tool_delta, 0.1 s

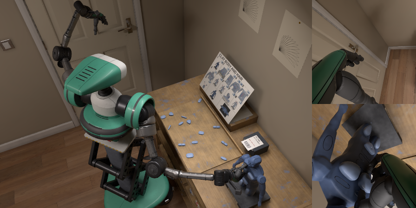R 358 1391 763, 81 1 59, -1 100 -1, 25, tips 15 19 106, 16 75 107, 6 44 66, -10 42 59, -22 40 53. L -437 1004 1579, 0 100 0, -47 0 -88, 96, tips 15 12 123, 21 -106 124, 4 -106 125, -13 -107 122, -28 -104 102. Base. Camera 1633, -6 74 67, 100 9 0

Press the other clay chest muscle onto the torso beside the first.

R500500501500500500501t501499500i500500501m500500504r500499504l501499503 L500499500 B500500500
